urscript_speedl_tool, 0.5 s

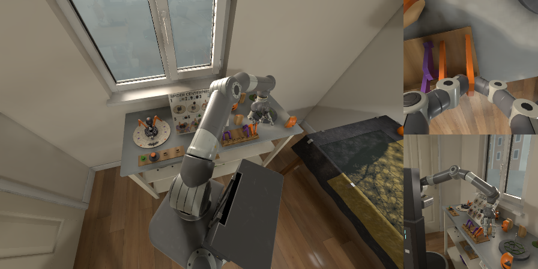R 393 724 659, 8 98 -17, 100 -8 2, 1, tips 0 -13 175, 30 102 174, 0 11 177, -30 103 173. Base. Head -63 53. Camera 829, 0 80 60, 100 0 0

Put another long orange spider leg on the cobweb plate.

speedl(in_tool([-0.034, -0.060, -0.139, -0.03, 0.03, -0.27]), a=5)
rq_move(255)
set_thumb([0.000, 0.000, 0.000])
set_index([0.000, 0.000, 0.000])
set_middle([0.000, 0.000, 0.000])
set_ring([0.000, 0.000, 0.000])
set_base([0.000, 0.000, 0.000])
set_head([0.00, 0.00])
